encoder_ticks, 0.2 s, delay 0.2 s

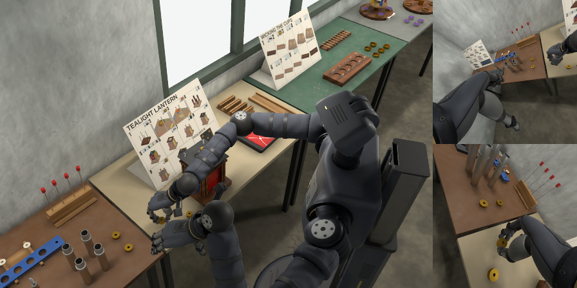R joints 83 3 -98 72 50 -65 71, 622 89 55, 0 0 -100, 98 17 0, 17, tips 14 29 124, 24 60 126, 6 62 125, -10 40 59, -21 40 54. L joints 67 64 -18 119 76 -113 38, 443 344 347, 0 0 -100, -100 0 0, 96, tips 15 12 123, 21 -106 124, 4 -106 125, -13 -107 122, -28 -104 102. Torso joints 606. Base. Camera 205 870 1287, 18 -69 -70, -97 -26 0
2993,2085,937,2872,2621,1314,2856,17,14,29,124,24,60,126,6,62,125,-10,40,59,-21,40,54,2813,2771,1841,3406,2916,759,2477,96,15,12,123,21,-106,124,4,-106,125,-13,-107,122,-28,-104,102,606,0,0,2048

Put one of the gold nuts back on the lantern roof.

3056,2301,1013,3051,2918,1440,2288,1,17,45,120,22,51,123,6,56,123,-10,40,58,-21,41,52,2812,2772,1841,3406,2916,760,2476,96,15,12,123,21,-106,124,4,-106,125,-13,-107,122,-28,-104,102,606,0,0,2048
